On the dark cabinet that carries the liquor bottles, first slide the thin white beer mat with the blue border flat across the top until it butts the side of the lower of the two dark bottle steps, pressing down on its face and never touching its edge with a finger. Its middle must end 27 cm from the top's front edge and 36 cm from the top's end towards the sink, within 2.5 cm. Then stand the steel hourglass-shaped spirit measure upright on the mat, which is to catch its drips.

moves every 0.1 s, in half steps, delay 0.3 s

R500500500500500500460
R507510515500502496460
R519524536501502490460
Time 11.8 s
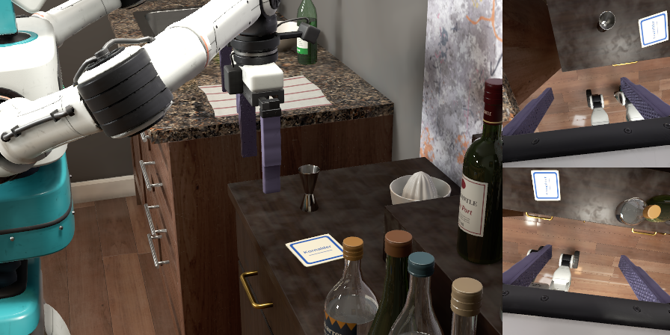C524 R497618520500600500524500403128e461563455 L486625623500600500524500403128e430574670

R529540557501504486500
R538552574504506482460
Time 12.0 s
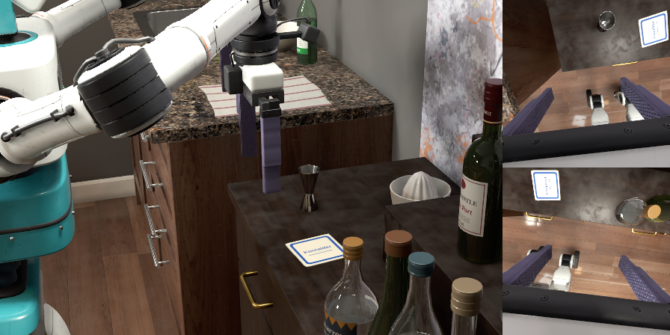C524 R497618520500600500523500403128e461563455 L486625623500600500524500403128e430574670

R541558580504506478460
R541558584504506476460e531500557
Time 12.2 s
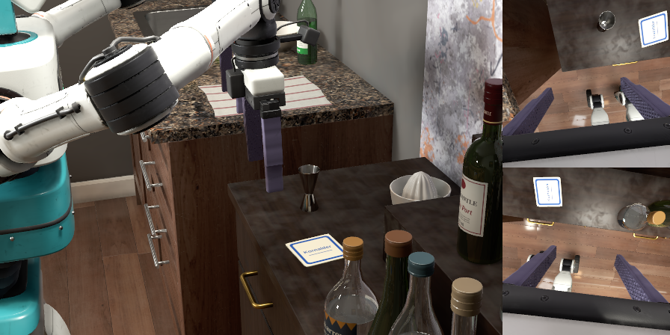C524 R500622525505600500522499403101e463563457 L486625623500600500524500403128e430574670

R543556584506506476460e530502563
R543556584506508478460e530508567
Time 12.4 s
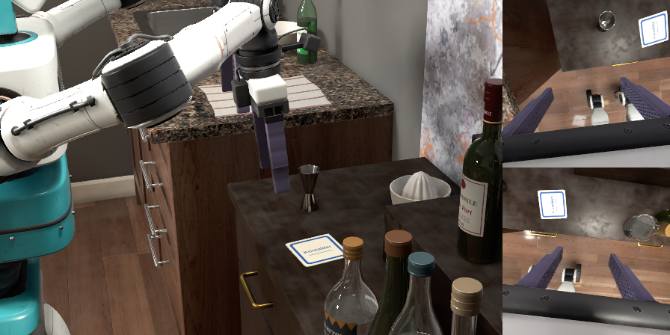C524 R504628533511599501520499402088e466563462 L486625623500600500524500403128e430574670

R543562582506508478460
R541566578504506476460
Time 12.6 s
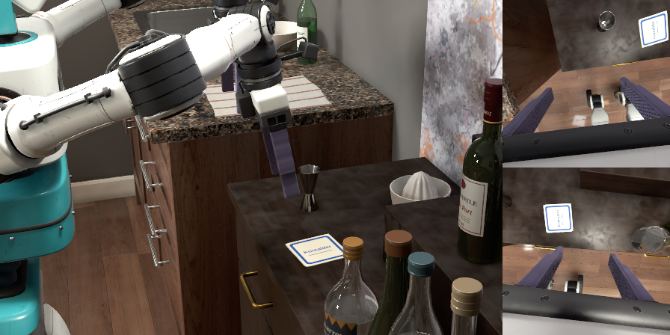C524 R509634542520598501518498402076e470563469 L486625623500600500524500403128e430574670

R536574569504506476460
R531582559506506476460
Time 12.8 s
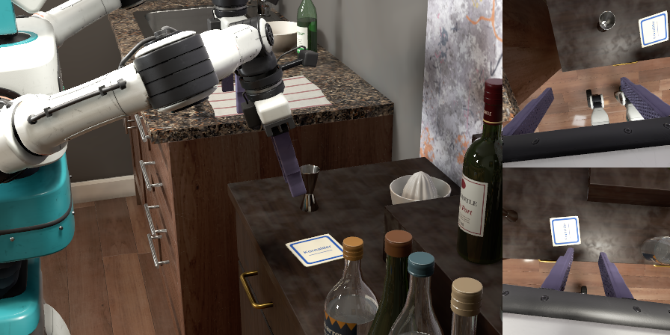C524 R513641551527596502514498401048e473564476 L486625623500600500524500403128e430574670

R526588547506506478466
R519592532504506480500
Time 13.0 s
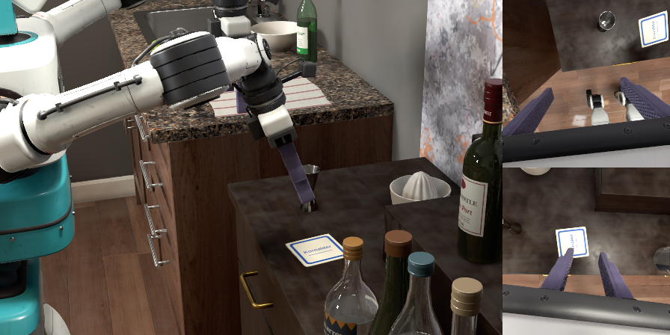C524 R517648560535593502512498401045e477566485 L486625623500600500524500403128e430574670

R512582519503504486500
R505564509
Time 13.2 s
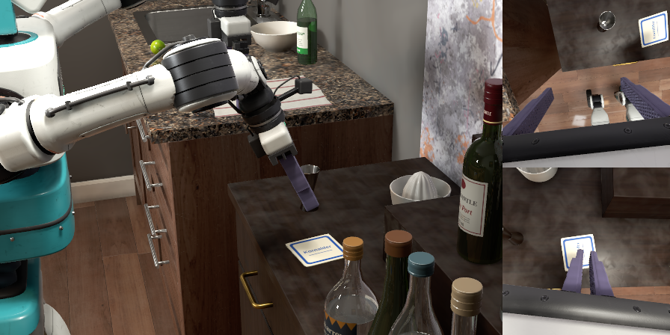C524 R521658566543590503509499400006e479570492 L486625623500600500524500403128e430574670

R502538500
R500516500
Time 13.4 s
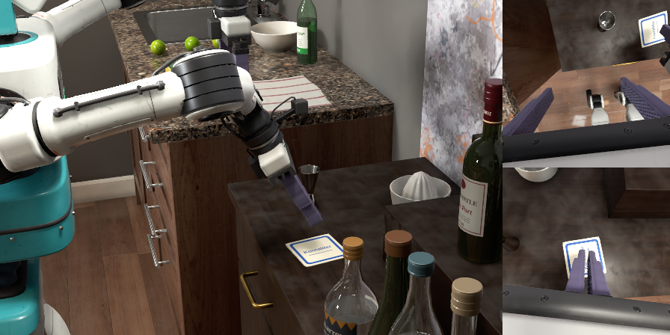C524 R522668569548587503507499400003e481576498 L486625623500600500524500403128e430574670

hold
hold
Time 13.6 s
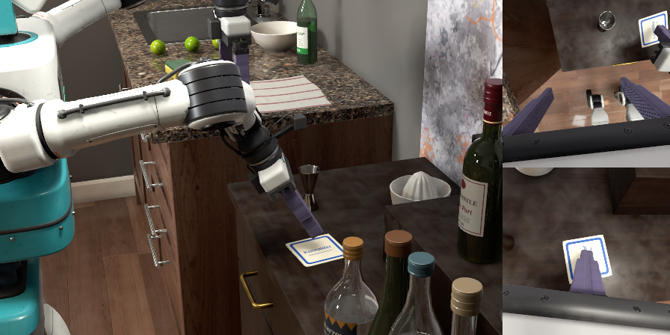C524 R523674569550587503507500400000e482580500 L486625623500600500524500403128e430574670

hold
hold
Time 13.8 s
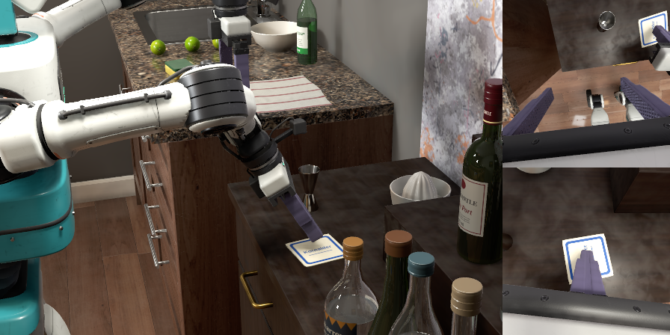C524 R523675569550587503507500400000e482581501 L486625623500600500524500403128e430574670

R502512500
R504524500
R504528502
R502522502
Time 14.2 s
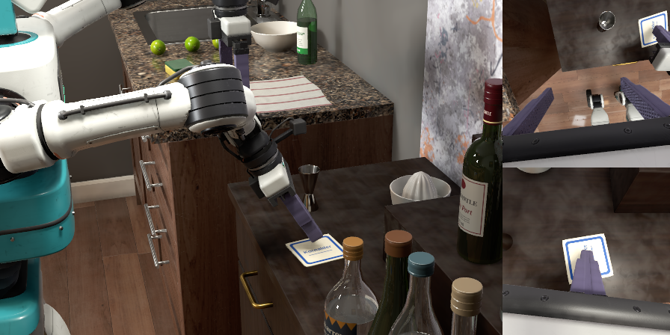C524 R523675569550587504507500400000e482581501 L486625623500600500524500403128e430574670

R500512502
R500510500
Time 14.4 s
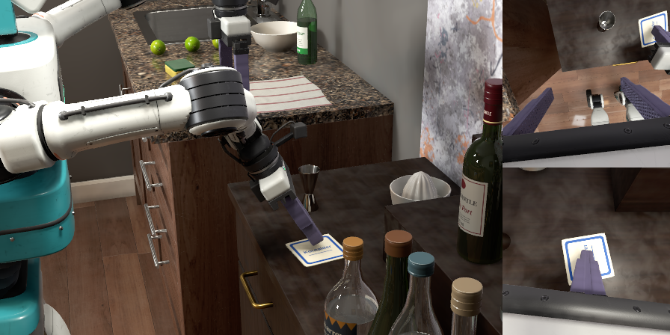C524 R523677569550587503507500400000e483583501 L486625623500600500524500403128e430574670

hold
hold
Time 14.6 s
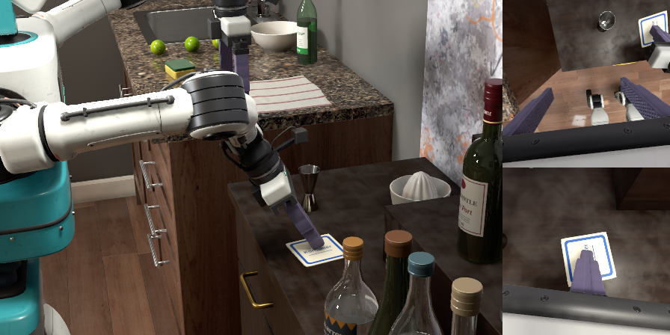C524 R523679569550587503507500400000e483584502 L486625623500600500524500403128e430574670

R513512507500502500500e500506518
R531514515500504498500e500508526
R549514518500506496500
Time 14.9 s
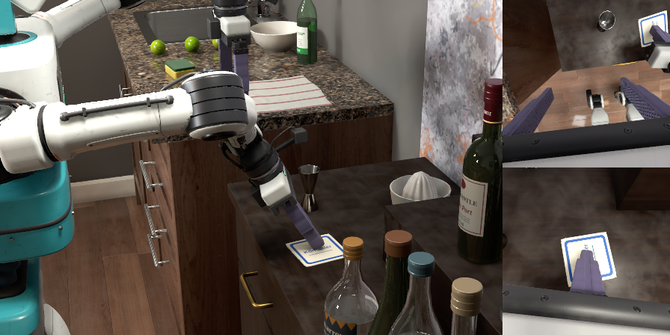C524 R523679569550586503507500400000e483584502 L486625623500600500524500403128e430574670

R559514517498506496500
R563514514498508496500
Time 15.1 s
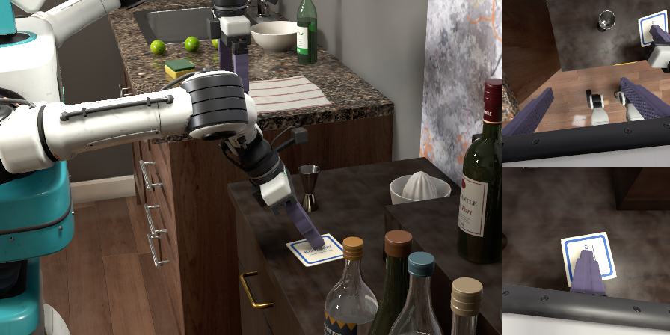C524 R524679570551586503506500400000e483584503 L485625623500600500524500403128e430574670

R565514510501508494500
R566514506501508494500
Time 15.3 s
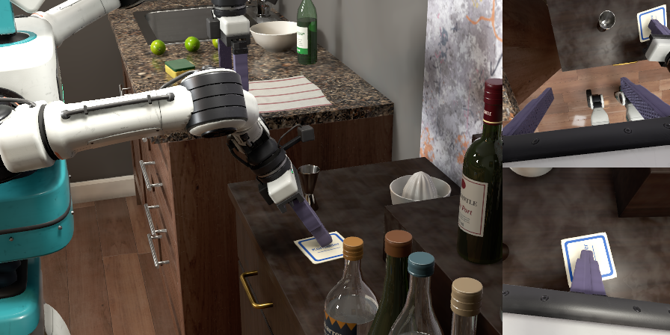C524 R527679572552586502505500400000e483585506 L485625623500600500524500403128e430574670

R566514504501508494500
R566514502501508494500
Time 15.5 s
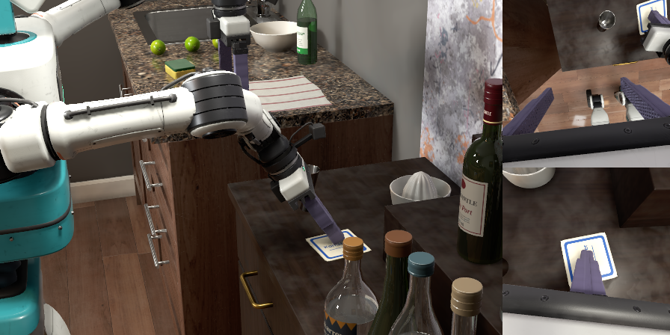C524 R535679574553584500501499400000e482587510 L486625623500600500524500403128e430574670

R566514500499508494500
R567514496499508494500
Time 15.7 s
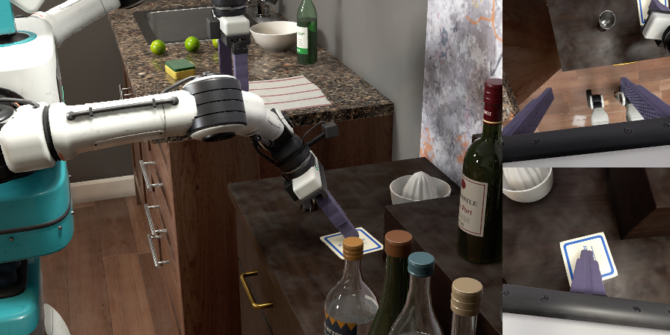C524 R540679575555584499499500400000e482590513 L485625623500600500524500403128e430574670

R565514494501508492500
R555514489501506494500
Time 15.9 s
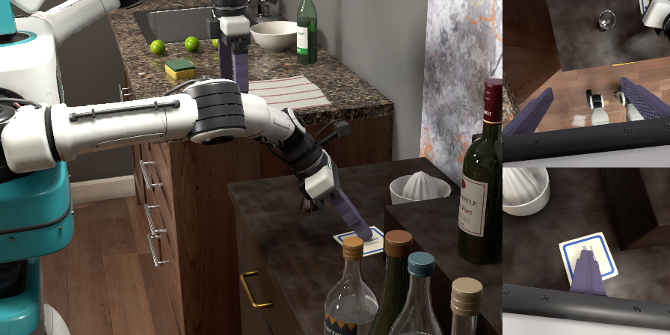C524 R549679576557582497495500400000e482592516 L485625623500600500524500403128e430574670

R541514486500504496500
R535514485500504496500
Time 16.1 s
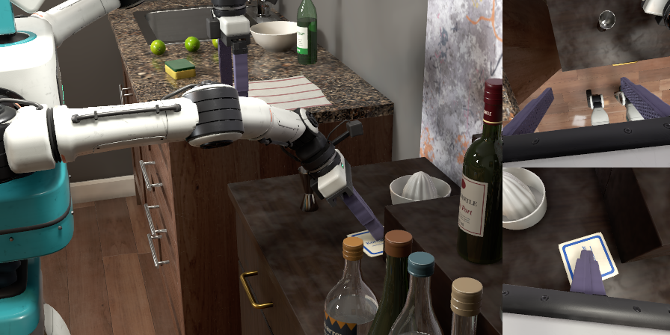C524 R555679576559581495492499400000e481595520 L485625623500600500524500403128e430574670

R530514483498504498500
R526514482498504498500
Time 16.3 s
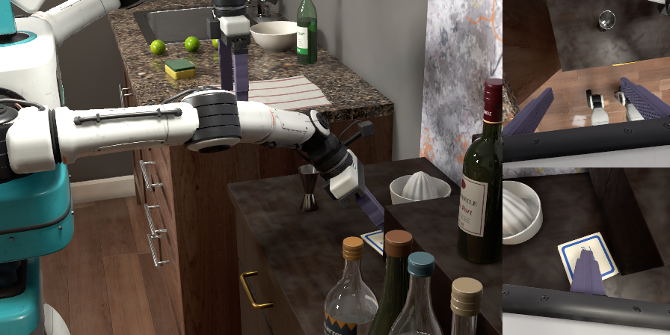C524 R561679575560580494490500401000e480598523 L485625623500600500524500403128e430574670

R524514482
hold
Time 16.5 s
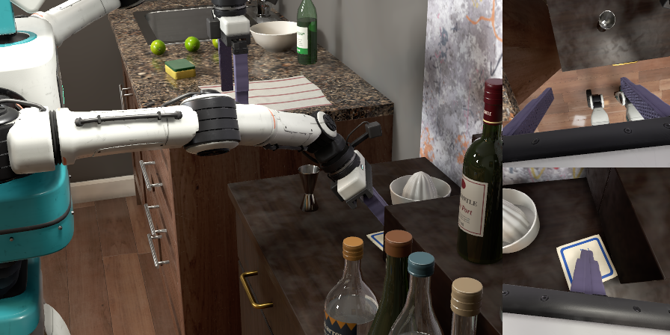C524 R565679574561579493488500401000e479600524 L485625623500600500524500403128e430574670

R507514491498502500500
hold
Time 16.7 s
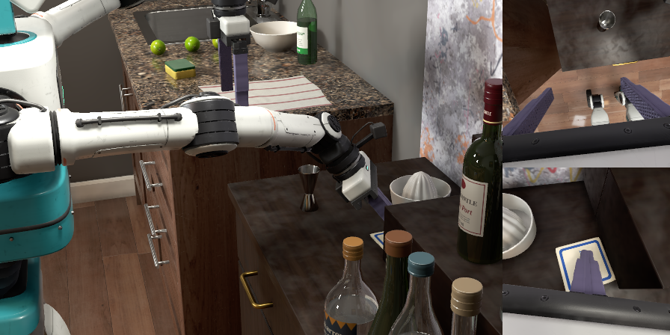C524 R567679573562578492487500401000e479601525 L485625623500600500524500403128e430574670

hold
R498478500500500500540 L496502522
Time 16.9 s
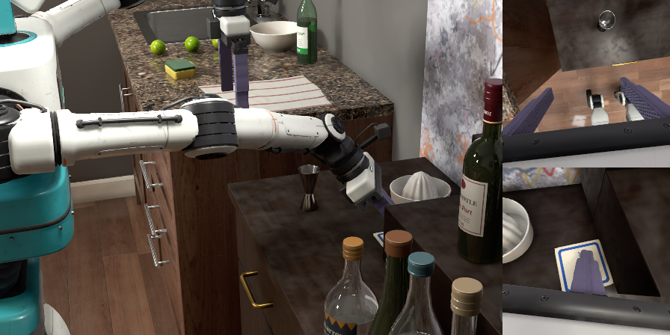C524 R569679572562578492487500401000e479602525 L486625623500600500524500403128e430574670

R489440507500500502540 L488502545
R473412528500490502540 L476500566
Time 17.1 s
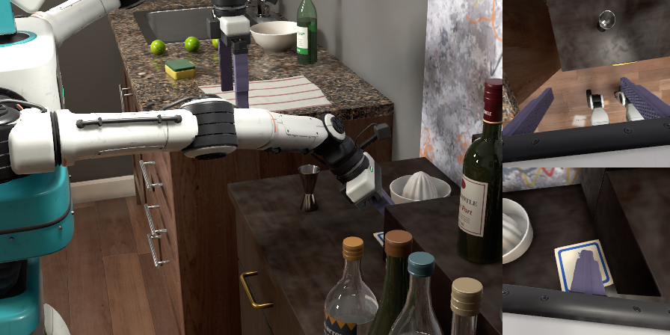C524 R569679572563578491487500401000e478602526 L485625623500600500524500403128e430574670

R454412544500478504540 L471498580
R445418549500474504540 L472500584
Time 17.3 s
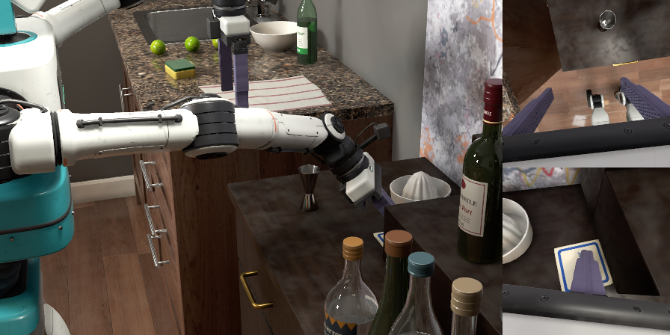C524 R568678572562578491486500401000e479600525 L485625625500600500524500403128e429574671

R439428557498472504535 L475500580
R426448562497470506500 L478500564
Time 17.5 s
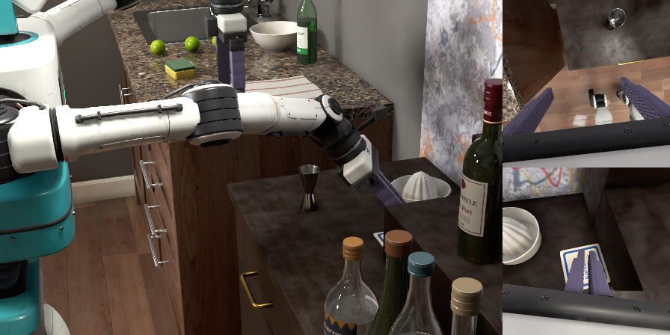C524 R566668575562578494490500401019e480593522 L483625632500600500524500403128e424576675

R416470565499468506500 L484500547
R410490564499468506500 L492502523
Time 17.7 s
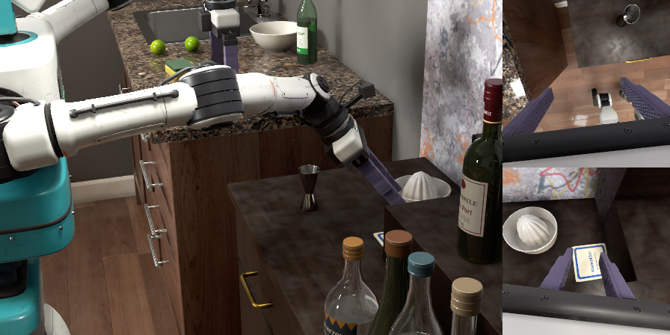C524 R560659580562579500500500400059e481586518 L480625641500600500524500403128e418577680

R406502566499470506500
R406506566500470504500 L500500502
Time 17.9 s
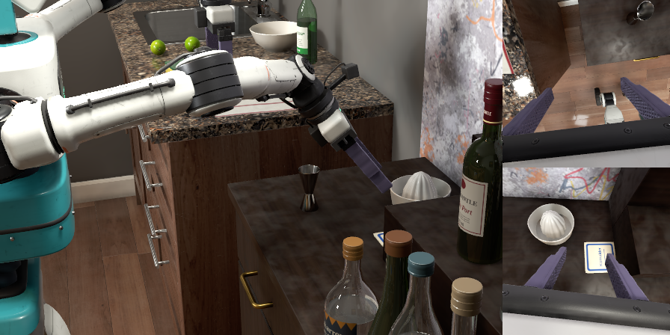C524 R552653587560580506511499401074e480580517 L477625648500600499524499403128e414578683

R408508564500470504500
R417508557499474506500 L500500500
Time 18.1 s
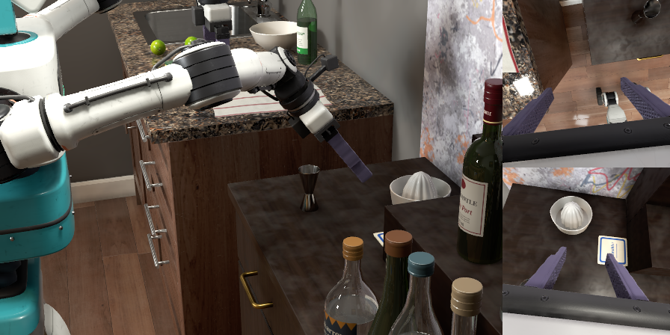C524 R542651594558581513523499403074e480578516 L476625651500600500524500403128e412579684

R434508544500478504500
R462504525500488502500
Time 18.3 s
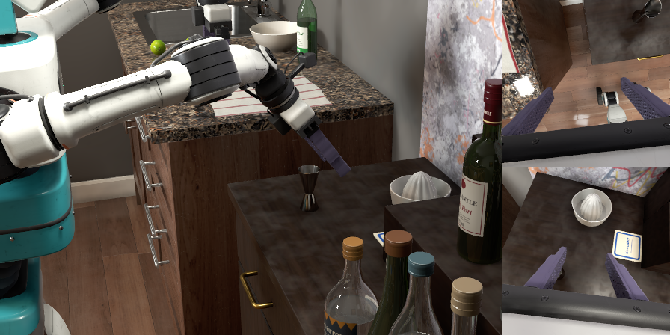C524 R532652601555581519534499406074e479576517 L476625652500600500524500403128e412579684

R487502509500496502500
hold
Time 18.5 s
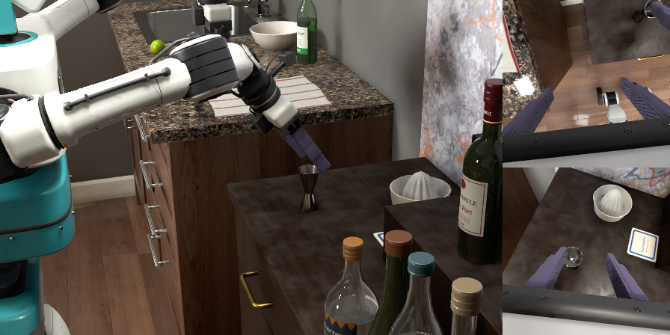C524 R523652607551582524543500410074e479576519 L476625652500600500524500403128e412579684

hold
R512518503
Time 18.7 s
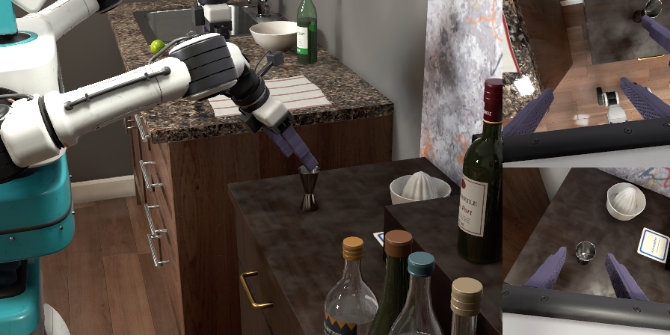C524 R518653610549583527548500412074e478576520 L476625652500600500524500403128e412579684

R521536510
R523540512
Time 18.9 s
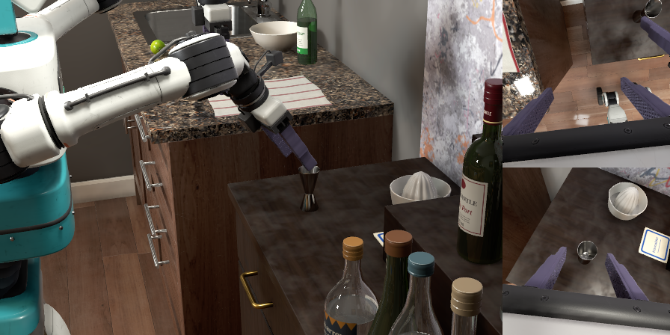C524 R518653611549583527548500413074e478576521 L476625652500600500524500403128e412579684

R521534512
R517528508
